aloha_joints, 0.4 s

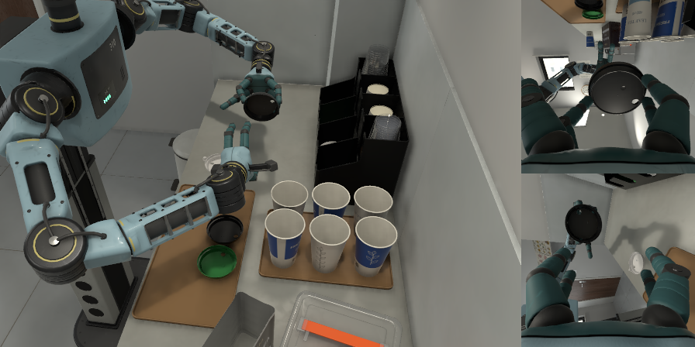R joints 46 57 -58 107 -46 49 -87, 442 -52 207, -1 96 -29, 19 -29 -94, 101, tips 18 -58 131, 19 59 131, -19 58 132, -19 -58 131. L joints 42 67 -58 104 -24 54 -7, 448 121 222, 5 -99 -14, 100 5 4, 112, tips 19 52 131, 19 -92 115, -19 -30 132, -19 60 131. Torso joints 805. Base. Camera 590 -845 855, -10 74 -67, 99 13 0
[0.732, 1.168, -1.006, 1.807, -0.412, 0.934, -0.119, 1.00, 0.019, 0.052, 0.131, 0.019, -0.092, 0.115, -0.019, -0.030, 0.132, -0.019, 0.060, 0.131, 0.796, 0.996, -1.017, 1.864, -0.800, 0.858, -1.512, 0.90, 0.018, -0.058, 0.131, 0.019, 0.059, 0.131, -0.019, 0.058, 0.132, -0.019, -0.058, 0.131, 0.805, 0.000, 0.000, 0.000]

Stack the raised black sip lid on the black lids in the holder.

[0.909, 1.272, -1.050, 1.793, -0.717, 0.967, 0.103, 1.00, 0.018, 0.049, 0.132, 0.019, -0.092, 0.115, -0.019, -0.022, 0.130, -0.019, 0.057, 0.132, 0.912, 1.106, -1.081, 1.934, -1.055, 0.968, -1.482, 0.90, 0.018, -0.058, 0.131, 0.019, 0.058, 0.132, -0.019, 0.058, 0.132, -0.019, -0.058, 0.131, 0.805, 0.000, 0.000, 0.000]
